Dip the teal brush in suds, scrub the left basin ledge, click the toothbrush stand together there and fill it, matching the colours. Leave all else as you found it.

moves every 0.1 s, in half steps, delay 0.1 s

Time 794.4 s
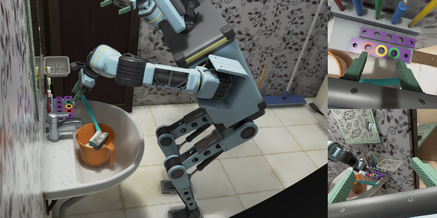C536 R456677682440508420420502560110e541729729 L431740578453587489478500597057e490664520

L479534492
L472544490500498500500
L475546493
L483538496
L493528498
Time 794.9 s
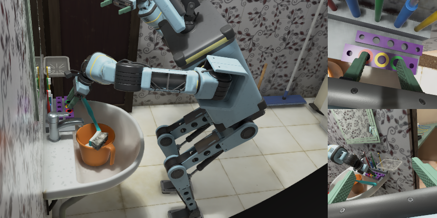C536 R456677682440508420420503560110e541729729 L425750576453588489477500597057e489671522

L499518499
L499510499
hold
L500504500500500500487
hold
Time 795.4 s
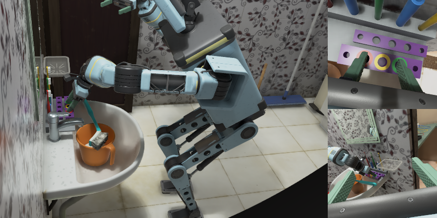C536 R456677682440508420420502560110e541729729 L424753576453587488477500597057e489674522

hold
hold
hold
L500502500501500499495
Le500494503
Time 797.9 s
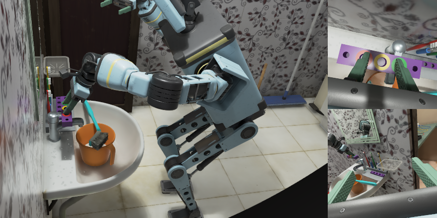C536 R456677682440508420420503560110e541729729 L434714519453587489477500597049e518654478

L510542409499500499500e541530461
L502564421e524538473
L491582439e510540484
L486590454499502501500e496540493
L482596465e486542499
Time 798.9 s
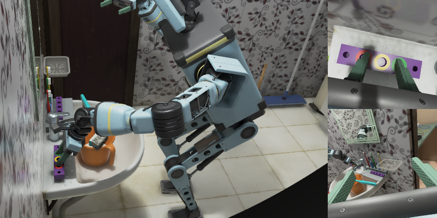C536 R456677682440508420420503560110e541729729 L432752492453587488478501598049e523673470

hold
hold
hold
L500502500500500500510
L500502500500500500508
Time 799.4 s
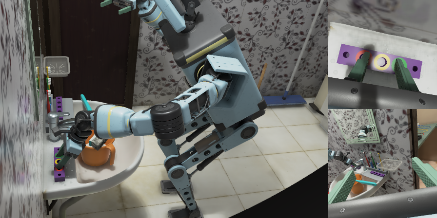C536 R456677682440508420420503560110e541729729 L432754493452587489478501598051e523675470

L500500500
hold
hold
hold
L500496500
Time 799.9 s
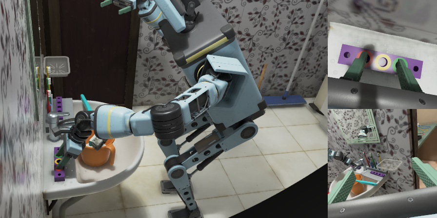C536 R456677682440508420420503560110e541729729 L432754493452587489478500598057e523675470

L503484500
L507468505
L507446517
L508428533499500501500
Re500500500 L507416547498500504500e504458504
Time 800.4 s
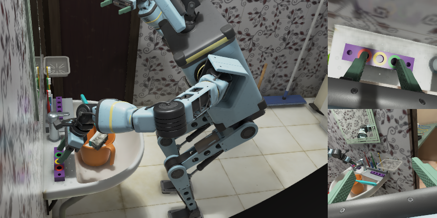C536 R456677682440508420420503560110e541729729 L433745495452587489478501598057e524672469

L505418557500498506500e499454508
L503422567500498506500
L500430572498500504471
L494440580498500507500
L489454590
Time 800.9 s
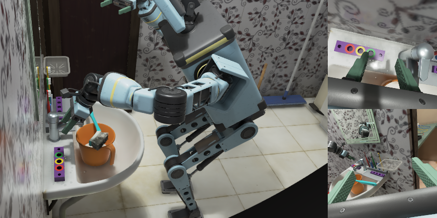C536 R456677682440508420420503560110e541729729 L434724512448585487477501597045e523661472

L483470598500500506500e449474551
L478484599500500506500
L476496599498500504500
L474502598498500504500
L467512596500500506500e445500573
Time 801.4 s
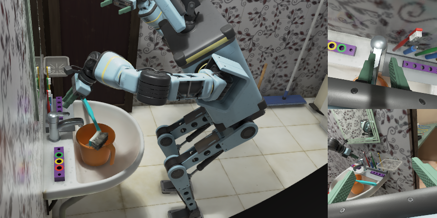C536 R456677682440508420420502560110e541729729 L429719538444582486477501597028e510656486

L461526585501500507500
L454546565499500508500
L451556541498500510500
L461550519498500507500
L476534506498500504500
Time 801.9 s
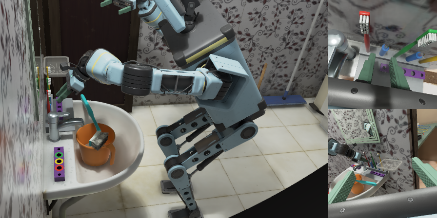C536 R456677682440508420420503560110e541729729 L418729556439578485477500597028e496662504

L489516499500500503500
hold
L499500499
hold
L499502499
L492512497
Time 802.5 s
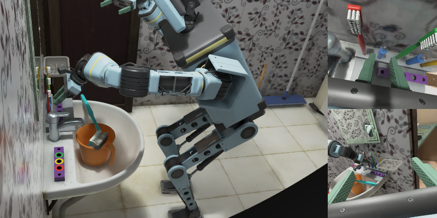C536 R456677682440508420420503560110e541729729 L416732556438577485476500597028e495665506

L481526493499500499500
L474536491
L471538491499500499500
L472534493
L478526496
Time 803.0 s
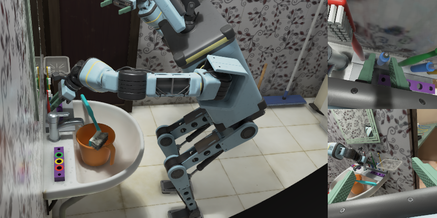C536 R456677682440508420420503560110e541729729 L410740554439577484477501597028e493670509

L489514496
L497506500
L500500500
hold
L500500500500500500472
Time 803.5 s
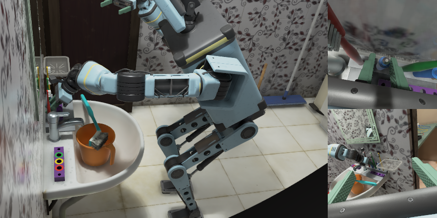C536 R456677682440508420420503560110e541729729 L407743554438577484477501597028e492673511

L500500500
hold
hold
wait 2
L500482500
L503464500e504474496
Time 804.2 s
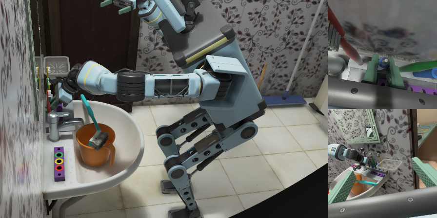C536 R456677682440508420420503560110e541729729 L407743554438577484477501597016e492673510

L517450504e508464491
L534444508e512456484
L555436505
L569428500
L563418481
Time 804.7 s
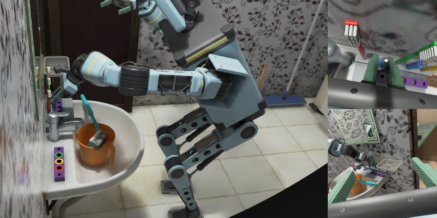C536 R456677682440508420420503560110e542729728 L414730555438577484477501597016e495663506

L548412460
L539424436e555454438
L536442417500502500500e561470430
L531468403e566490423
L526488394e567504425
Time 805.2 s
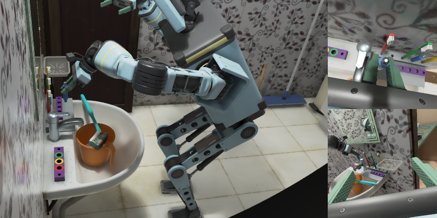C536 R456677682440508420420503560110e541729729 L428710542438577484477501597016e508652490

L524508391e567514430
L521518391
L518530393
L515540396
L513550400
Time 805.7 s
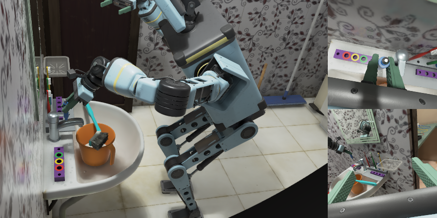C536 R456677682440508420420503560110e541729729 L433711513438577485478501597016e525656472

L510554403497500500500e547532466
L512558404e543528473
L510558406
L504562411
L498564425
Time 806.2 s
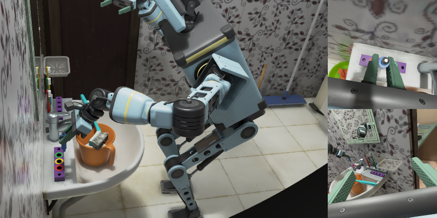C536 R456677682440508420420503560110e541729729 L436726487438577484478502597016e538666462

L490554453
L489540478500500500500
L490520495
hold
hold
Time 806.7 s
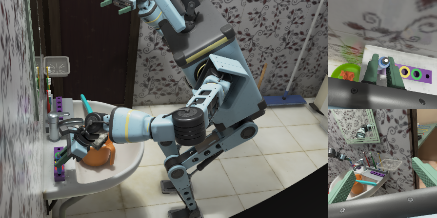C536 R456677682440508420420503560110e541729729 L434739476438577485478502597016e538671462

L501500501
L501502501
L500510503
L497520505
L496526504
L499530501
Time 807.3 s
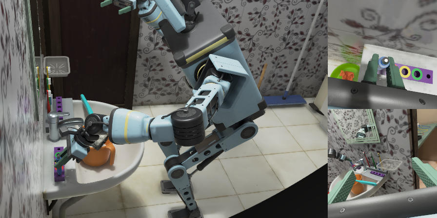C536 R456677682440508420420503560110e541729729 L434741476438577485478502597016e537672462

L501534499
L500530500
L501538499e488504505
L501546499e488506505
L501546499e490514504
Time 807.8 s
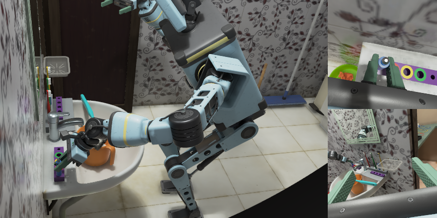C536 R457677683440507420420502560110e542729729 L434745477437576484478502597017e536674462

L503542497
L503524497
L504506499
L503500500
hold
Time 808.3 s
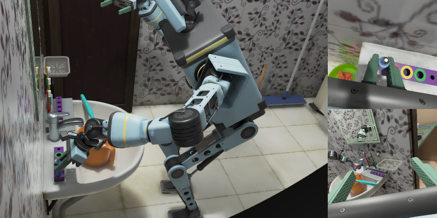C536 R456677682440508420420503560110e542729729 L434745477437576485478501597016e536674462

L501500499497500497500
hold
L500502497499500499511
L500500497
hold
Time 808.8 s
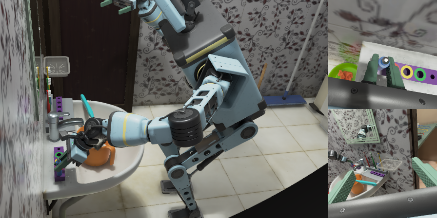C536 R456677682440508420420502560110e541729729 L434745477438577485478501597016e536673462

hold
hold
L499500501497500500500
hold
hold
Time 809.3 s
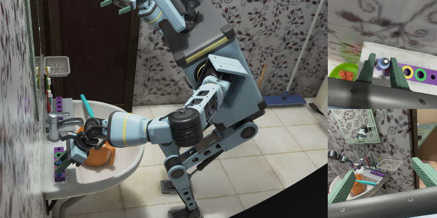C536 R456677682440508420420503560110e541729729 L434745476438577484477502597027e536673462

L503496500
L513488502
L525478507
L540462518
L543448531
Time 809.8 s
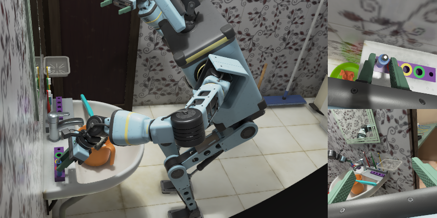C536 R456677682440508420420503560110e541729729 L437742477439577484477502597027e539672461

L522444555
L494448578e472470514
L476452591e447464525
L473454596e438464533
L471460597
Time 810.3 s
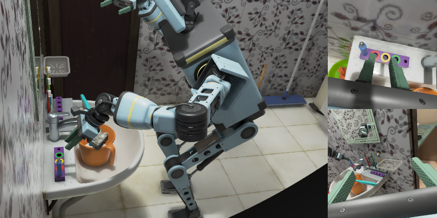C536 R456677682440508420420503560110e541729729 L440728493438577484478502597027e538666462

L471466600
L471470603501500501500
L474480603
L474488603e430480562
L474494606501500499500e431480569
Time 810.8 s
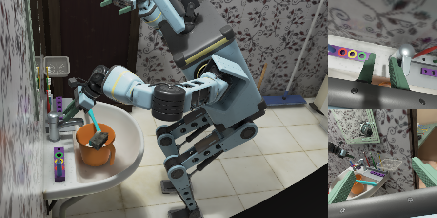C536 R456677682440508420420503560110e541729729 L433720520438577484477502597027e520660475

L471500606
L471508603
L467512601
L463520600501500501500
L459528595e446520590
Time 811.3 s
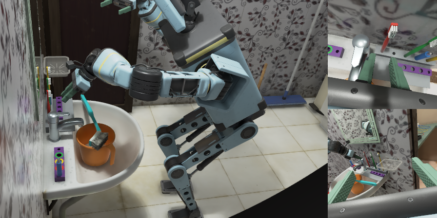C536 R456677682440508420420503560110e541729729 L425720548439577484477502597027e502658496

L455534594e453522592
L452540585500498500500
L454544575
L464534556
L475520535
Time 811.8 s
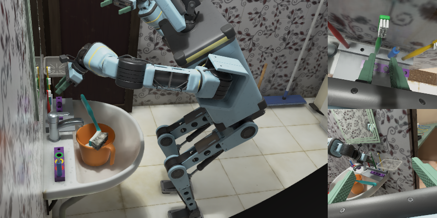C536 R456677682440508420420503560110e542729729 L414730572439577483476502597027e490666520

L488508513
L497504503
hold
hold
L490512498
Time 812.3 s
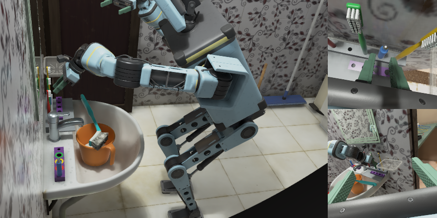C536 R456677682440508420420503560110e542729729 L411733577439577484476502597027e488669526

L479524494
L472534493
L471536491
L472534493
L479526494
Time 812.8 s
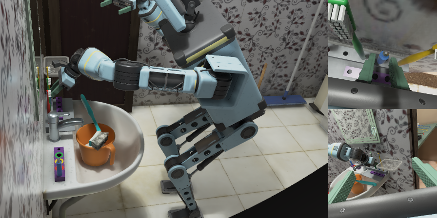C536 R456677682440508420420503560110e542729729 L405739576439577484476502597027e488675529

L489514496
hold
hold
L500498500500500500473
hold
L500500500
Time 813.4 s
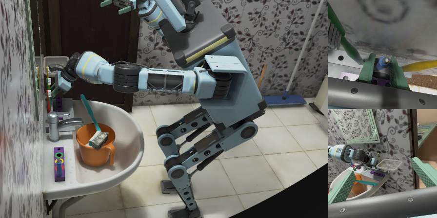C536 R456677682440508420420503560110e542729729 L402743575438577484476502597027e487678531

hold
hold
hold
hold
hold
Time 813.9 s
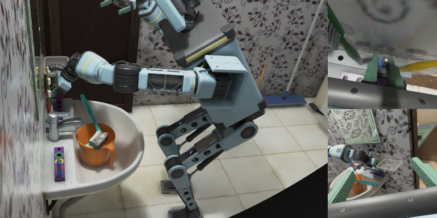C536 R456677682440508420420503560110e542729729 L402743575438577484476502597016e487678531

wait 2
L500484500
L503466500
L514452504e504460489
L529448506
L551444503
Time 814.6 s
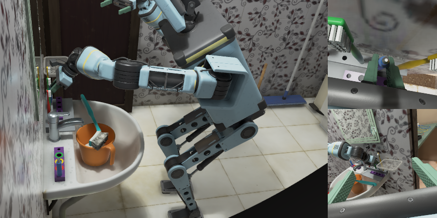C536 R456677682440508420420503560110e542729729 L404735576438577484476501597016e488674529

L567444494
L562444464
L548444436
L539446417e538458416
L536448414e545462415
